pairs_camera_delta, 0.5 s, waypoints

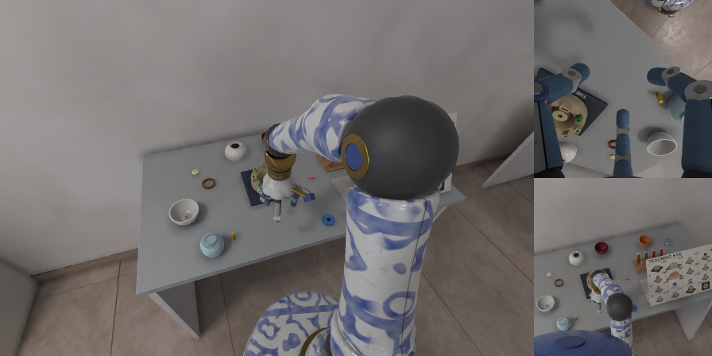R 33 90 722, 1 69 72, -91 30 -27, 69, tips 0 -49 147, 34 19 147, -34 19 147. Base. Head -4 47. Camera 744, 0 -68 -73

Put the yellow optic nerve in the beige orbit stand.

position x=-127 y=+50 z=+37 rotation rx=+0.2 ry=-6.9 rz=-6.6 grip=-33 thumb thumb_x=+0 thumb_y=+23 thumb_z=+0 index index_x=-13 index_y=-8 index_z=+0 middle middle_x=+13 middle_y=-8 middle_z=+0
